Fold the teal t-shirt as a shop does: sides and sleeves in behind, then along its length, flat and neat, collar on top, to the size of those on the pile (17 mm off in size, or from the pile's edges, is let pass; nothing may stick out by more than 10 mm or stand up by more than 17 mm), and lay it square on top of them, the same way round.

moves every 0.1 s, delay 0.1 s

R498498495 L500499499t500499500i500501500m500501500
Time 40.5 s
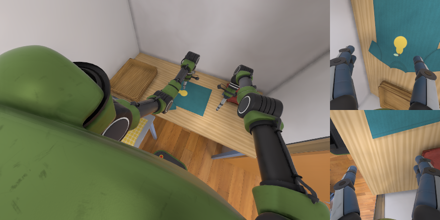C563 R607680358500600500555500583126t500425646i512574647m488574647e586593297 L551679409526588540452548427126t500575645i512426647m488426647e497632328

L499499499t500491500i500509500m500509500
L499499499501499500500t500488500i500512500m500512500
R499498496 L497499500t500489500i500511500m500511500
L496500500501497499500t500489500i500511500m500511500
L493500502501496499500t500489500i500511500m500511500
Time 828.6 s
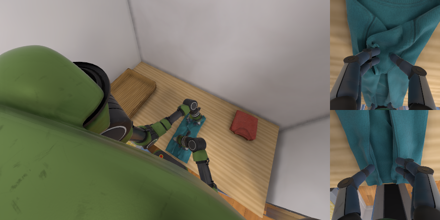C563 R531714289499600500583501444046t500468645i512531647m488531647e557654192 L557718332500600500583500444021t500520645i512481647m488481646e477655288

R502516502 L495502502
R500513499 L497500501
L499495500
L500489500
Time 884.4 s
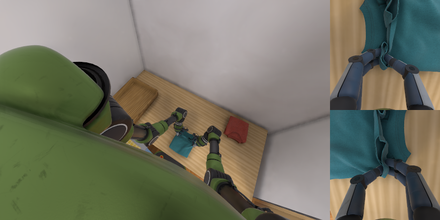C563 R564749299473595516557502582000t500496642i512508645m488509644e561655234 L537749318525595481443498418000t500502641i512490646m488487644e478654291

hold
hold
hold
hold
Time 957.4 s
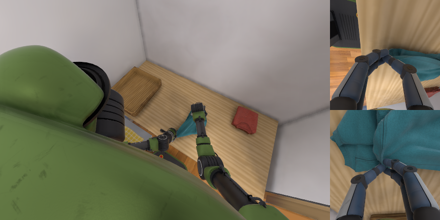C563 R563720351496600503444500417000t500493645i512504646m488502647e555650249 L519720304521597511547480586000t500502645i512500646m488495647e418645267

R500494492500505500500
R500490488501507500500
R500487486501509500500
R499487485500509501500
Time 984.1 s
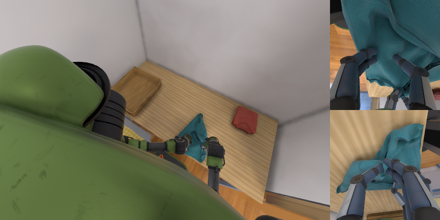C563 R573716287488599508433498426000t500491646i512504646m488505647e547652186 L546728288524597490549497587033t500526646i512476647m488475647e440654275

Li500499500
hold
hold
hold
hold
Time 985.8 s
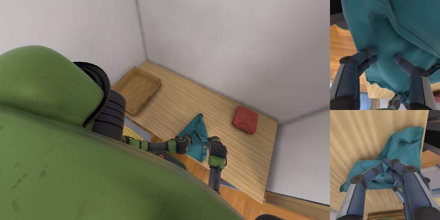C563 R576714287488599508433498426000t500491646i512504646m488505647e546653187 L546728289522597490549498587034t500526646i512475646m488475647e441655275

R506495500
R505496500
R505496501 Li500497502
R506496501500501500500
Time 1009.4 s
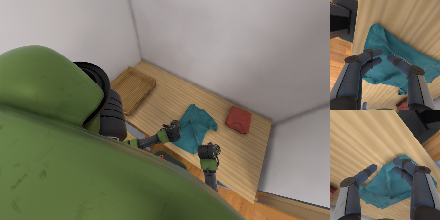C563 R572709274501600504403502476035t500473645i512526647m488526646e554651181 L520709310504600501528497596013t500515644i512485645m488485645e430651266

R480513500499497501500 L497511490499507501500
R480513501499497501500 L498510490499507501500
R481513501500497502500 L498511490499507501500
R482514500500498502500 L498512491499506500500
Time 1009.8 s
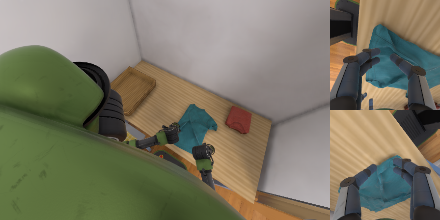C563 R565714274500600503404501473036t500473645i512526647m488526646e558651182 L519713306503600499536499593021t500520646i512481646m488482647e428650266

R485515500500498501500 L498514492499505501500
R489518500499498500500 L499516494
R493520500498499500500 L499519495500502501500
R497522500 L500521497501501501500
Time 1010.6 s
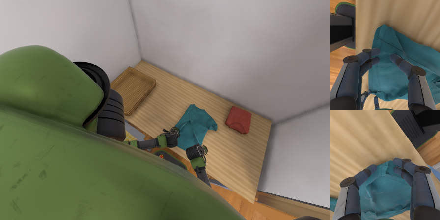C563 R560727274500600501404500471036t500473645i512526647m488526646e560652186 L518724303500600499540500591021t500520646i512481646m488482647e429651268

R500506499 L499506499
hold
hold
R500500500 L500500499
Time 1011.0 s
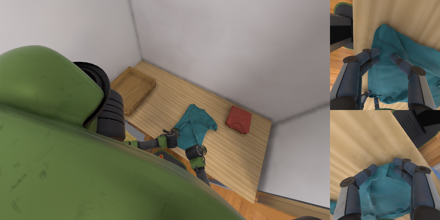C563 R560729274500600501404500471036t500473645i512526647m488526646e560653187 L518727303500600500541500591021t500520646i512481646m488482647e429651269

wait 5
L500499500
Rm500500501
hold
L500500500
hold
hold
R499500499499500500500t500505500i500495500m500494500
hold
R499500499499500499500t500505500i500495500m500494500
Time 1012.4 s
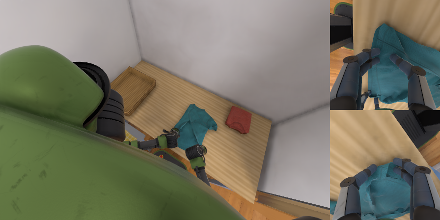C563 R560729274500600500404500471031t500475645i512524647m488524647e560653187 L518727303500600500541500591021t500520646i512481646m488482647e429651269

Rt500505500i500495500m500494500
Rt500505500i500495500m500494500
Rt500505500i500495500m500494500
Rt500505500i500495500m500494500
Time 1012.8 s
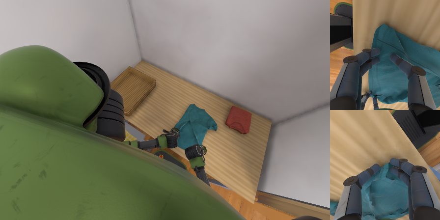C563 R559729274500600500404500471020t500481645i512519647m488518647e560653187 L518727303500600500541500591021t500520646i512481646m488482647e429651269

Rt500505500i500495500m500494500
Rt500505500i500495500m500494500
Rt500505500i500495500m500494500
Rt500505500i500495500m500494500
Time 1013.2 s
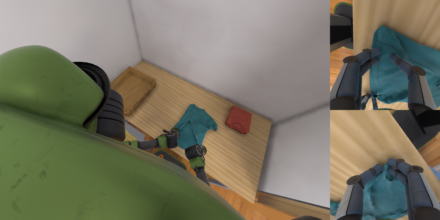C563 R559729274500600500404500471008t500486645i512513647m488511647e560653187 L518727303500600500541500591021t500520646i512481646m488482647e429651269

Rt500505500i500495500m500494500
Rt500505500i500495500m500494500
Rt500505500i500495500m500494499
Rt500506500i500494500m500497499
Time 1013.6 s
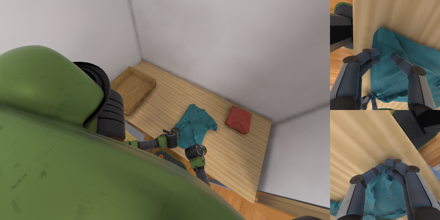C563 R559728274500600500404500471000t500491646i512508647m488506648e560653187 L518727303500600500541500591021t500520646i512481646m488482647e429651269

Rt500502499i500494500
Rt500507496i500496498m500492497
Rt500516492i500490495m500485494
Rt500524487i500485491m500479490
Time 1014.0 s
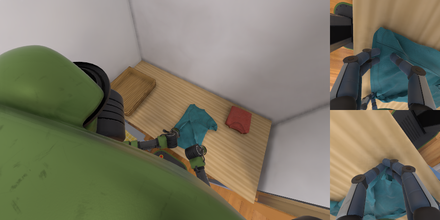C563 R559728274500600500404500471000t500493646i512501646m488506648e560653187 L518727303500600500541500591021t500520646i512481646m488482647e429651269

Rt500525485i500485491m500477488
hold
Rt500524486m500478489
hold
R500501499500499500500 L501501500
R500500498500497500500 L501502501
R500500497500495500500 L501504501
R500499497500494501500 L501504502
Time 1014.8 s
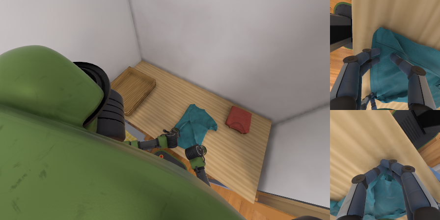C563 R560728274500600500405500469000t500494645i512499644m488506648e560653187 L519727303500600500541500591021t500520646i512481646m488482647e429651269

R499499497500495501500 L501504501
R499499497500496500500 L501503502
R499499498500497500500 L500502501
L499501501
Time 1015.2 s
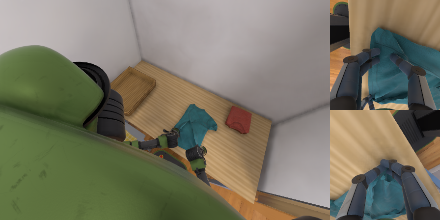C563 R559728273500600500407500463000t500494645i512499644m488506648e561652185 L519728304500600500541500591021t500520646i512481646m488482647e430651269

R500499499500497500500 L497501501
R500500499501496500500 L495501502t500501500
R499500498501495501500 L493501503m500499500
R499500497501494501500 L492501504
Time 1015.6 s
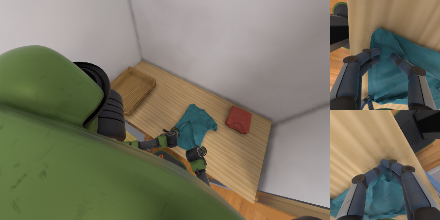C563 R559728273500600500409500460000t500494645i512499644m488506648e561652184 L518729304500600500541500591021t500520646i512481646m488481647e430651268

R499499497500494501500 L491500504
R499499497500493500500 L490500505t500501500
R499499498501493500500 L490501505
R498500497501493500500 L491501505
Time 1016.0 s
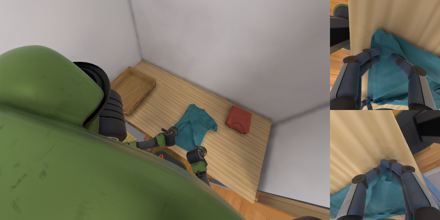C563 R559728272499600500412499453000t500495645i512499644m488506648e561651182 L515728306500600500541500591022t500520645i512481646m488481646e428650266

R499500497501493501500 L491501504i500499501
R499500497501493501500 L491500504
R499499497501493501500 L491500504
R499499497500494500500 L491501505
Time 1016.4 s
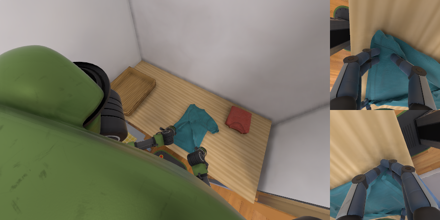C563 R558728271498600502417499444000t500495645i512499644m488506648e562650179 L512728308500600500541500591023t500520645i512481647m488481646e427649263

R499499497500494500500 L491501505
R499500497500494501500 L491501505
R499500497501494501500 L491501504
R499500498501495501500 L492501504
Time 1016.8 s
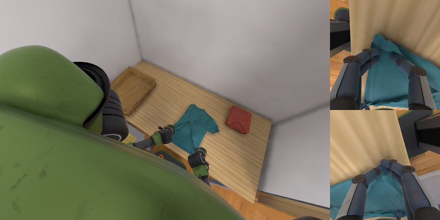C563 R558728270497600501421499439000t500495645i512499644m488506648e562649178 L509728309500600500541500591023t500520645i512481647m488481646e426649261

R499500499501496500500
R500500499 L497501502
Lm500500501
hold
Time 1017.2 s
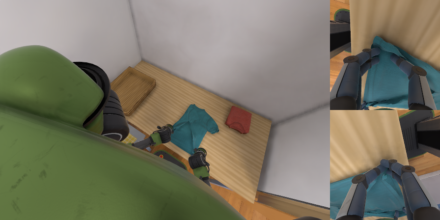C563 R558728270497600502423499436000t500495645i512499644m488506648e562648176 L508728310500600500541500591023t500520645i512481647m488481646e426648259

L499501500
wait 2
L499499500500499500500t500508500i500492500m500492500
L499497500500498500500t500509500i500491499m500491499
L499492500500494500500t500508500i500491499m500490499
L500487500500491500500t500502500m500496500
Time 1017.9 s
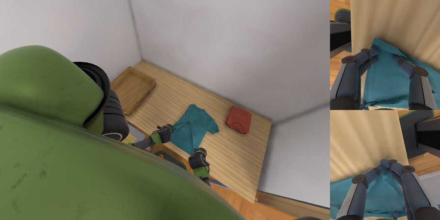C563 R558728270497600502423499436000t500495645i512499644m488506648e562648176 L507728310500600500540500592033t500526645i512476647m488476647e426648259

L499485500500488500500t500499500i500500501m500500501
L498485501500487501500t500497499i500502500m500502500
L497489501500486501500t500493498i500506499m500506498
L497493502500485500500t500500501i500501500m500501500
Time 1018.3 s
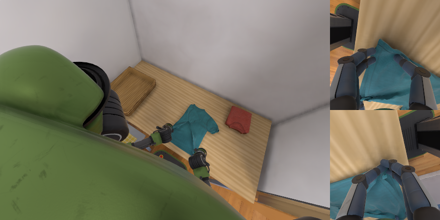C563 R558728270497600502423499436000t500495645i512499644m488506648e562648176 L507724310500600500528500596038t500528645i512473647m488473647e425648260

L496497501500485500500t500501501
L495499501500485500500t500503501
L494499501500485501500
L494499501500485501500
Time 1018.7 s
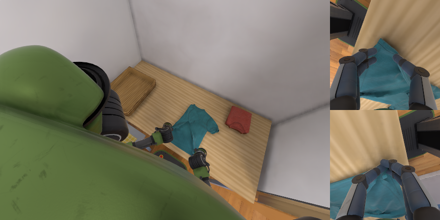C563 R558728270497600502423499436000t500495645i512499644m488506648e562648176 L506722311500600500510500599035t500527646i512474646m488474647e426649261

L495499502500485500500
L495499502500485500500
L495499502500485500500
L495499501500485500500
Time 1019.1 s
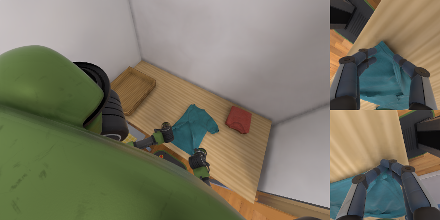C563 R558728270497600502423499436000t500495645i512499644m488506648e562648176 L504722311500600500492500600036t500527646i512474646m488474647e427649261

L495499501500485500500
L495499501500484501500
L495499502500484501500
L495499502500485501500
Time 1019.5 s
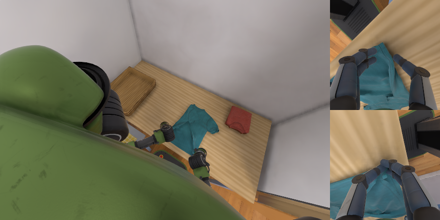C563 R558728270497600502423499436000t500495645i512499644m488506648e562648176 L502721312500600500474500596036t500527646i512474646m488474647e429650262

L495500502500485500500
L496502501500486500500
L497508501500487500500
L498513500500490500500
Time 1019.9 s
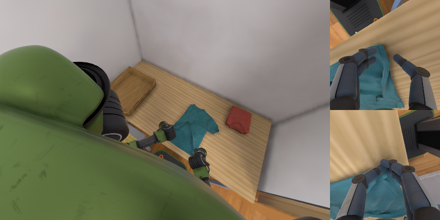C563 R558728270497600502423499436000t500495645i512499644m488506648e562648176 L500721313500600500456500590036t500527646i512474646m488474647e431651262

L499517500500491500500
L500517500500493500500
L500514500500495500500
L500509499500497500500
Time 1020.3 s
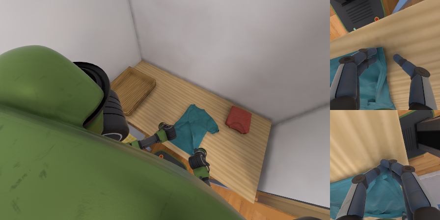C563 R558728270497600502423499436000t500495645i512499644m488506648e562648176 L500726313500600500446500584036t500527646i512474646m488474647e433652262

hold
hold
L499501500
hold
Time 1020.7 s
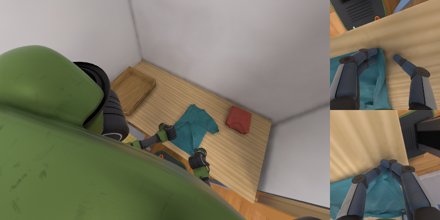C563 R558728270497600502423499436000t500495645i512499644m488506648e562648176 L500729313500600500444500583036t500527646i512474646m488474647e434652263

hold
L501501498t500496500i500503501m500505500
L502501496t500495500i500504500
L502501496t500495500i500504500m500505500
L502501496t500495500i500505500m500505500
L502501497t500495500m500505500
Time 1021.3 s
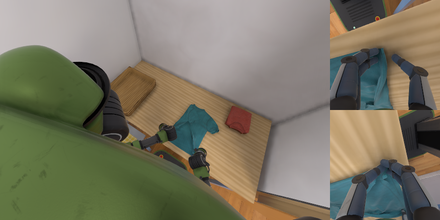C563 R558728270497600502423499436000t500495645i512499644m488506648e562648176 L501729312500600500444500583028t500523646i512478646m488478647e434652263

L501501496t500495500i500504501m500505500
L501501497t500495500i500504501m500505500
L501501496t500495500i500504500m500505500
L502501497t500495500i500505500m500505500
